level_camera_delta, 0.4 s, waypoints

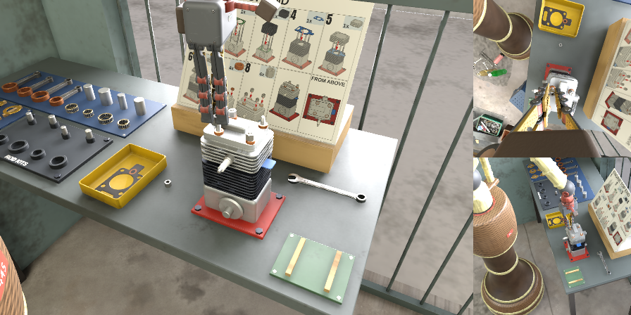R -37 303 511, 0 100 0, 23 0 97, 12. Camera 542, -1 62 78, 100 1 0

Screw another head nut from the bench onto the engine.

R501510500500500500496
